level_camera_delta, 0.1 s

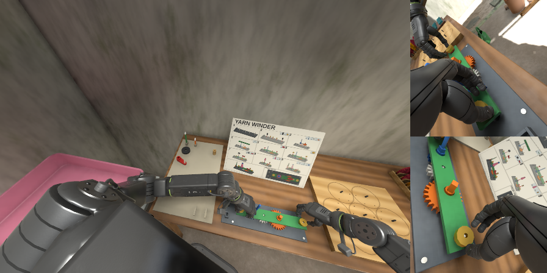R 402 632 149, 0 100 0, -53 0 85, 26, tips 11 20 105, 20 58 105, 5 58 105, -8 34 56, -18 33 50. L 158 635 171, 0 100 0, -95 0 31, 26, tips 14 -20 105, 20 -58 105, 5 -58 105, -8 -34 55, -18 -33 50. Base. Camera 700, 0 72 70, 100 0 0

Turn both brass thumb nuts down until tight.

R476500474500500500498t502501500i500500500m500500500r500500500l500499500 L502499535500500500499t498499500i500500500m500500500r500500500l501500500 B500500500
